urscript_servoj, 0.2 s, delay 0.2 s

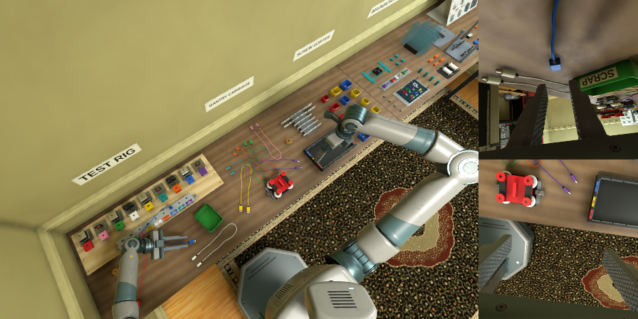R joints -5 124 16 113 124 -85 27, 438 -459 404, 0 0 -100, 0 -100 0, 128. L joints 69 54 -91 75 -42 81 -109, 545 284 58, -35 -74 -57, 90 -43 0, 31. Torso joints 692. Base. Camera 297 123 1353, 32 -23 -92, -58 -81 0
servoj([-0.0901, 2.1579, 0.2806, 1.9646, 2.1726, -1.4912, 0.4788]) # right
rq_move(0) # right
servoj([1.1974, 0.9383, -1.5802, 1.3050, -0.7248, 1.4080, -1.8985]) # left
rq_move(194) # left
set_torso([0.692])
set_base([0.000, 0.000, 0.0000])

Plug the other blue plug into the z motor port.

servoj([-0.0918, 2.1586, 0.2811, 1.9636, 2.1728, -1.4909, 0.4782]) # right
servoj([1.1844, 0.9314, -1.5819, 1.3048, -0.7319, 1.3917, -1.9014]) # left
set_base([0.000, 0.000, -0.0006])
